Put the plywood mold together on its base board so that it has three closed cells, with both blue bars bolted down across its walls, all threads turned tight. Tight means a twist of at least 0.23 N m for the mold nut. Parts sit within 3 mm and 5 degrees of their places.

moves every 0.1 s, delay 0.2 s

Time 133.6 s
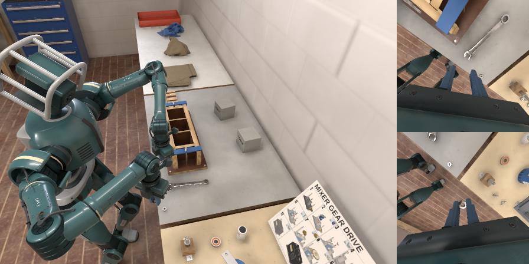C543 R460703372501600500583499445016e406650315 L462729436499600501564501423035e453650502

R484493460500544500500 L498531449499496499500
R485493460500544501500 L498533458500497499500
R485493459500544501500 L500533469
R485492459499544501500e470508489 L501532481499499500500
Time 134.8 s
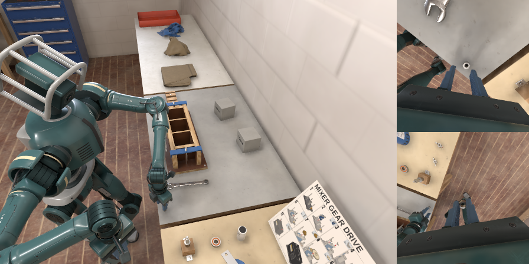C543 R443695326501600501434501424016e374661302 L460759407499600500569501427035e455670473

hold
hold
hold
L501502500500505500500
L503505500500510500500
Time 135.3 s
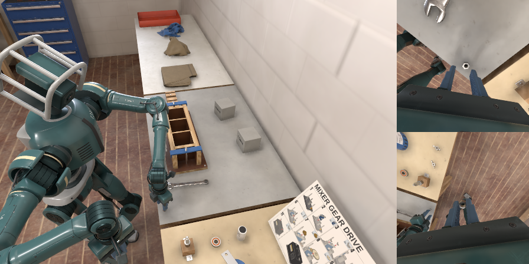C543 R443695326501600500434501425016e374661302 L461759406499600500569501427035e455670473

L505509499500516499500
L506511499500520499500
L504512499500514500500
L502512500500506500500
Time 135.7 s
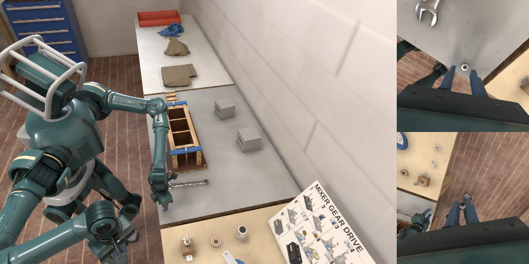C543 R443695326501600500434501425016e374661302 L462762406500600501554501416035e455673472

L500509500
L500506499500500500466
hold
L500501500
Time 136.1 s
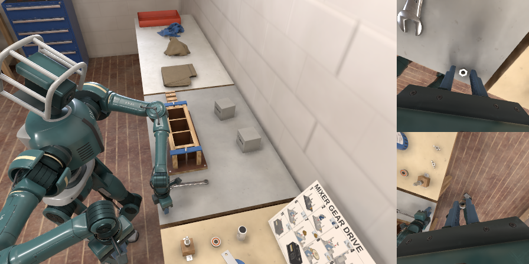C543 R443695326501600500434501425016e374661302 L463766406500600501546501411035e454676471

hold
hold
hold
hold
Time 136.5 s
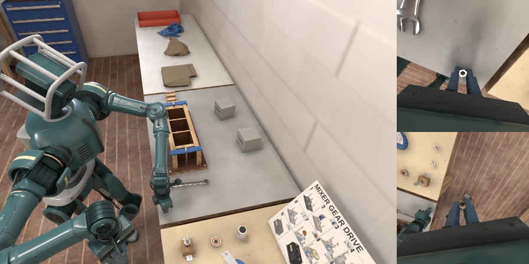C543 R443695326501600500434501425016e374661302 L463766406500600501546501411016e454676471

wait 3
L501500501
hold
L500500500
hold
hold
L500491500
L500481501
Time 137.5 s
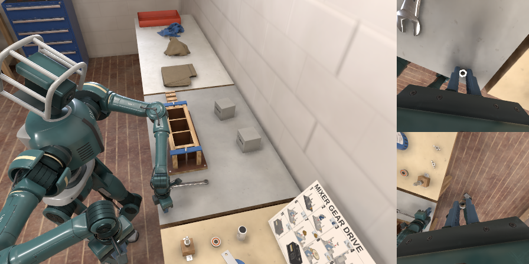C543 R443695326501600500434501425016e374661302 L463766406500600501546501411016e454676471

L501470503500499500500
L500464506500498500500
L501465510500497500500
L501471512500496500500
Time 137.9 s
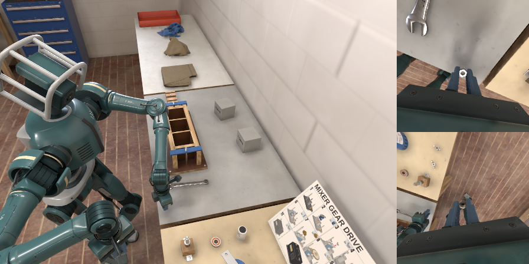C543 R443695326501600500434501425016e374661302 L463757407500600501547501412016e455668475

L502475516500494500500
L503475521500493500500
L504475531501490501500e499477530
L505474542501486501500
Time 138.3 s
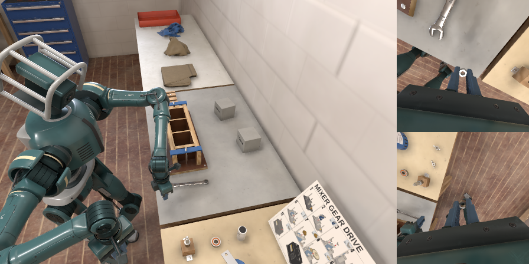C543 R443695326501600500434501425016e374661302 L464744413500600500554500416016e456660483

L507477552500482500500
L508482560500479500500
L508487564501478500500
L508492564501477500500
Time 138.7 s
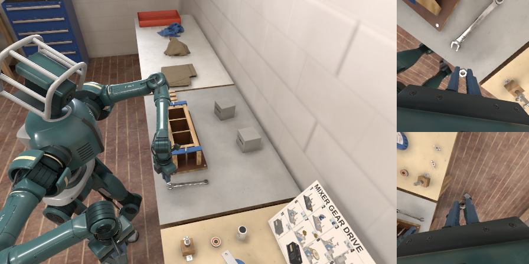C543 R443695326501600500434501425016e374661302 L466734432500600500571500430016e453651504

L508494565501477500500
L508494566501477500500e473497555
L508494565501478500500e470499550
L508495565501478500500e468504547
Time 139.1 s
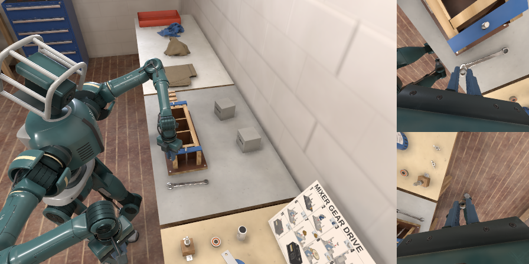C543 R443695326501600500434501425016e374661301 L469730460500600500591500458016e443649529

L509495565501477500500e466510545
L509494565500477500500e464518543
L509494566500477500500
L508494566501477500500
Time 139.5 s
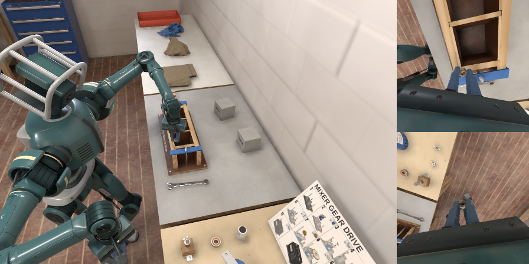C543 R443695326501600500434501425016e374661302 L472728488500600500600500491016e428653549

L508494565501478500500e466520526
L509494565501478500500
L508495563501478500500
L507495557501480500500
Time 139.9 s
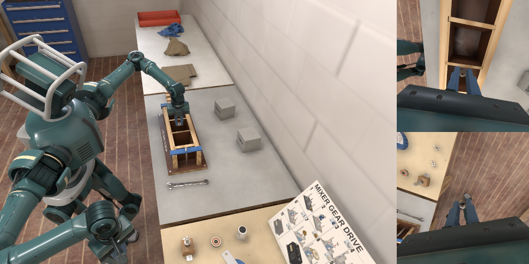C543 R443695326501600500434501425016e374661301 L475725516500600500597500524016e413661561

L506496542501486500500
L504497526501491500500
L502499512
hold
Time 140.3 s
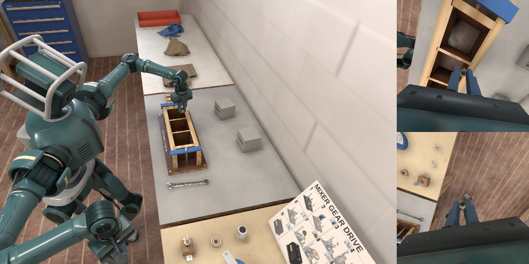C543 R443695326501600500434501425016e374661302 L477723537500600500588500548016e407665564

hold
hold
B500502504
B501509516
B503518531
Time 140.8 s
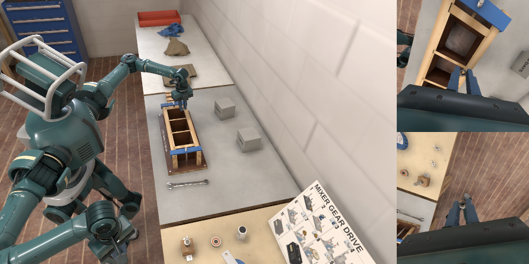C543 R443695326501600500434501425016e375661302 L477723539500600501587500550016e406665564

L501501502 B503524543
B503526547
B503523542
B502517530
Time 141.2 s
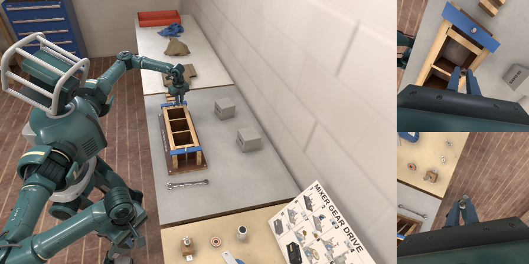C543 R456695343501600500442500419016e392661313 L468723558499600501581500558016e394665577

B501508514
hold
hold
hold
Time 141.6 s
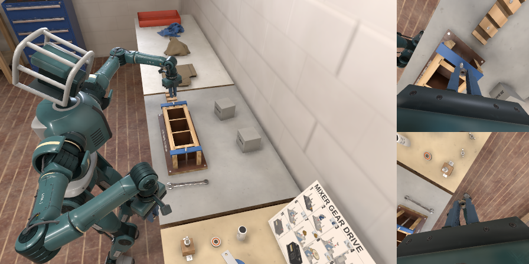C543 R464695357501600500448500414016e400661320 L460723572500600500577500564016e387665584

hold
hold
hold
R501501505500494500500 L500503499
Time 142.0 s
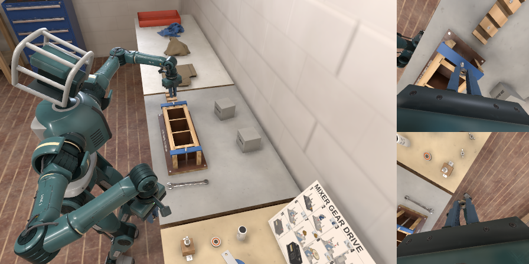C543 R463695356501600500448501415016e400661320 L460723571499600501577500564016e387665583

R502502513500487500500 L501507500
R505504524500476500500 L501513500
R507506533500466500500 L500516500
R507508540500460500500 L500512500
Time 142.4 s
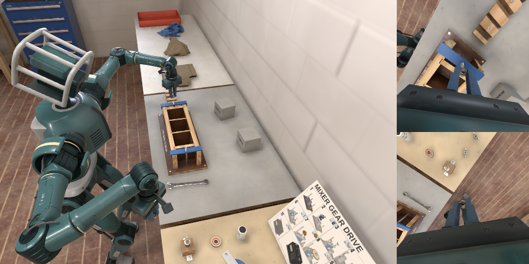C543 R464695360501600500460500408016e403660321 L461725571500600501577500564016e387665584

R507508543500457500500
R508508543500456500500e527486516 L500501500
R508508542500456500500
R508508542501456500500
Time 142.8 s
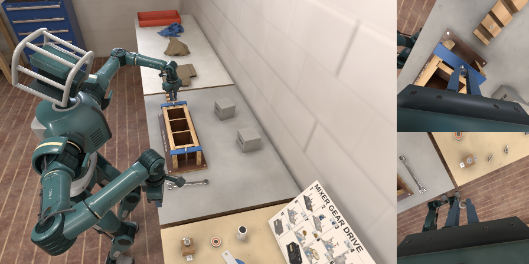C543 R467699377501600500520499402016e414655327 L460729571499600501577500564016e388666584

R508508542501456500500
R509508543500456500500
R509507543500456500500e529494527
R508507543501456500500e527495528
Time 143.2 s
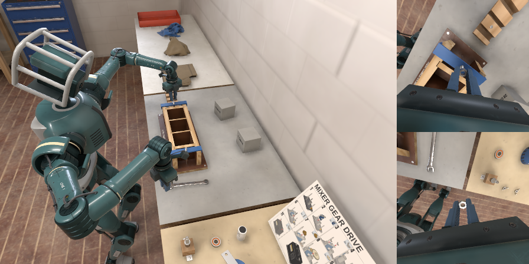C543 R471702395501600500576499435016e427652337 L460729571499600501577500564016e387666584

R508508542501456500500e527499530
R509508542500456499500e526501531
R509508543500455500500e525503533
R508507543500456500500e523504535
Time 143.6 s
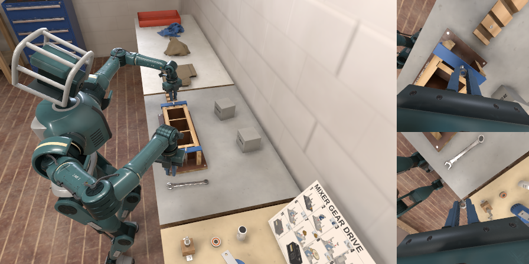C543 R475706414500600500600500495016e439651350 L460729571500600501577500564016e387666584

R508508542501456500500e521507535
R509508542501456500500e519507536
R509508542500456500500
R508508542500456499500
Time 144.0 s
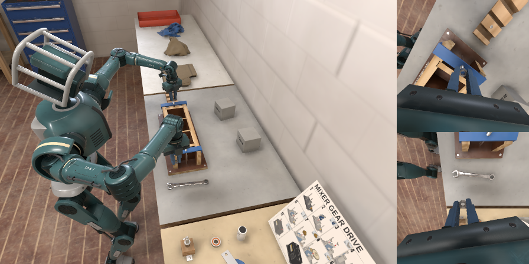C543 R478709433500600500581500558016e449653366 L460729571499600501577500564016e387666584

R508509543501456499500
R509511543501455500500
R509512543500456500500
R508515541500457500500
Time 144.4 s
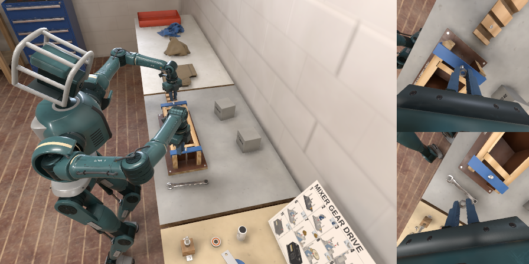C543 R482713451500600500529500596016e454658383 L460729571499600501577500564016e388666584

R507518537501461500500
R506520527501471499500
R504520517501482499500
R502519508500491499500
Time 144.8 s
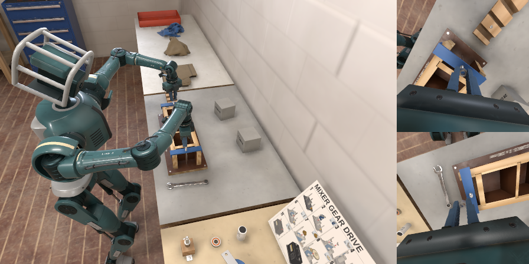C543 R485720468500600500469500595016e456664400 L460729571499600501577500564016e387666584

R500517503500497500500
R500510500
R500503500
R500501500
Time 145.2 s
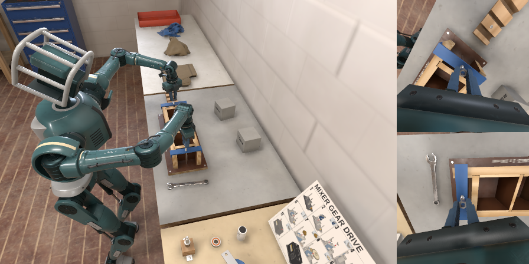C543 R485728472500600500458500591016e456668402 L460729571499600501577500564016e387666584

hold
hold
hold
R499502499 L500504499500500501500
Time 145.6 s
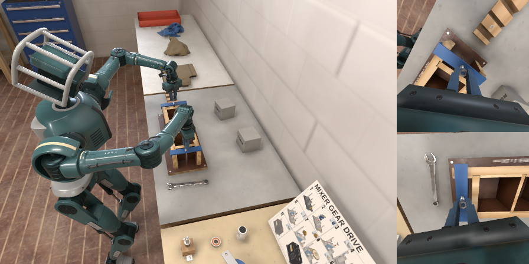C543 R485728472500600500458500591016e456668402 L460729571499600501577500564016e387666584

R499505498 L501507497
R499506498 L501507498
R500505499 L500506499
R500505500 L499506500
R500506500 L499506500
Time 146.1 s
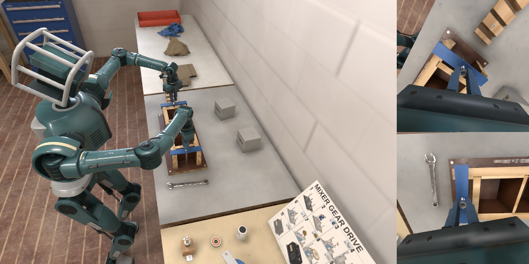C543 R485730471500600500458500591016e456669401 L461732570499600501577501564016e389666583

R500505500 L499507500
hold
hold
L499503500
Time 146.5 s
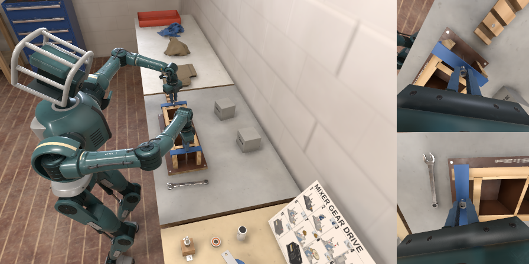C543 R485732471501600500458500591016e456670402 L461732570499600501577500564016e389666583

L499499500
L499497500
L500495500
L500496500
hold
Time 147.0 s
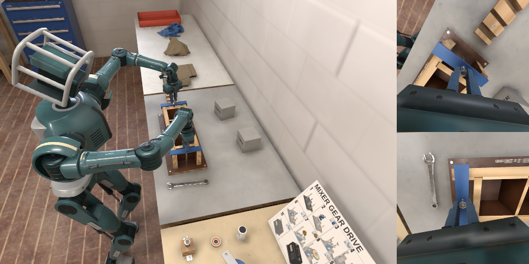C543 R485732471500600500458500591016e456670402 L460731570499600501577501564016e388666583

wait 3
L500501500
L500504500
L500506500
L500506500
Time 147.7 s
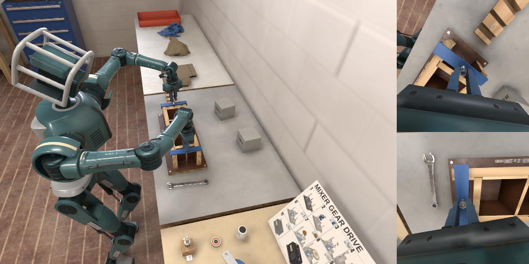C543 R485732471500600500458500591016e456670402 L461731571499600501577501564016e388666583

hold
L500503500499500500500
hold
hold
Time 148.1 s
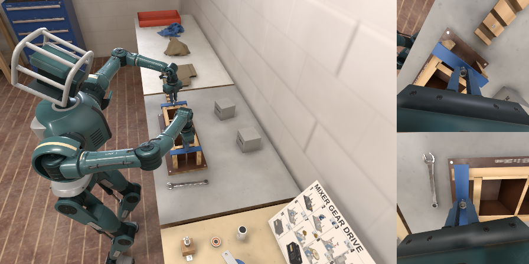C543 R485732471500600500458500591016e456670402 L460733571499600501577501564016e389666583

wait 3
L500499499
hold
hold
R500502500 L500502499
R500504500 L500504499
R500505500 L500505499
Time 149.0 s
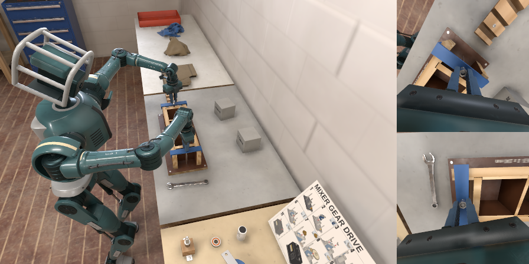C543 R485732471500600500458500591016e456670402 L460733571499600500577501564016e388666583

R500504500500504500500 L500505499500504500500
R499502500500523500500 L500503499500524500500
R499502500500544500500e500497501 L500501498499545500500
R499502500500555501500 L501500498499555500500
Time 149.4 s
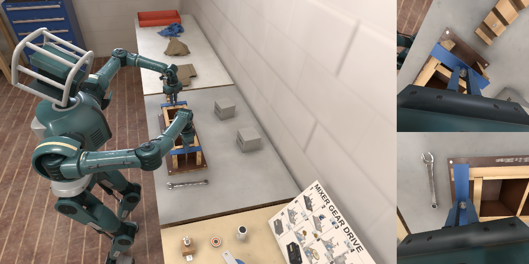C543 R485733471501600500464501593016e456670402 L460735571499600501581501559016e389667583

R499502500500557501500 L500500498499558500500
R499502500499557500500 L500500498499558500500e502498499
R499502500499558500500 L500500498499558501500
R499502499500558500500 L500500498499557501500
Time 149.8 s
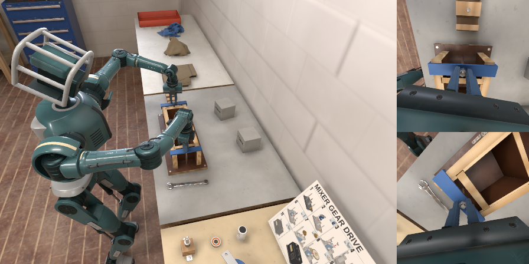C543 R485733471501600500541500591016e456669402 L460735571499600501599501483016e388667583

R499502499500558500500e500495501 L500500498500558501500
R499502499500557501500 L500500498500558500500
R499503499500557501500 L500500498499558500500
R499503499499558500500 L500500498499558501500
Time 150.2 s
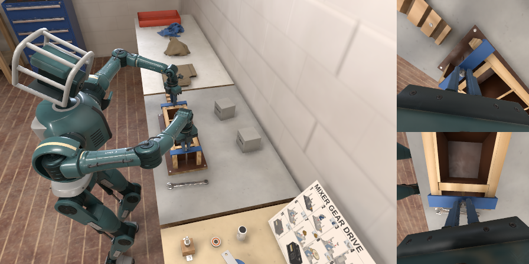C543 R485733471501600500596499529016e456667402 L461735571499600501553501415016e389667583

R499503499499558500500 L500500498499558501500e502497499
R498503499499558501500 L500500498499558501500
R498503499499557501500 L500500499499558500500
R498503499499557501500 L500500499499558500500
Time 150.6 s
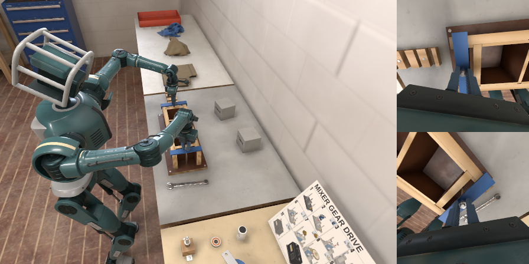C543 R485733471501600500585499447016e456666403 L461735571499600500471500404016e389667583

R498503499499557500500 L500500499500557500500
R498503499499557500500 L500500499500556500500e500499500
R498503499499557501500 L500500499499557501500
R498503499499558501500 L500500499499558501500
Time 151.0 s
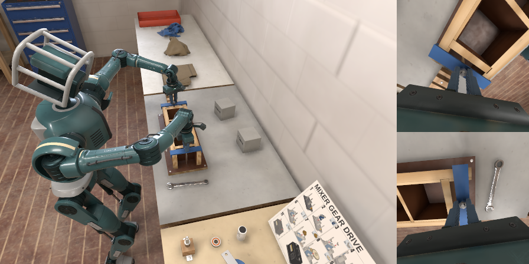C543 R485733471501600500517500402016e455664403 L460735571499600501409499458016e389667583

R498503500499558501500 L500500499500558501500
R498503500499558501500e498492502 L500500499500557500500e500498499
R498503500500558501500 L500500499499557500500
R498503500499557501500 L501500499500557501500
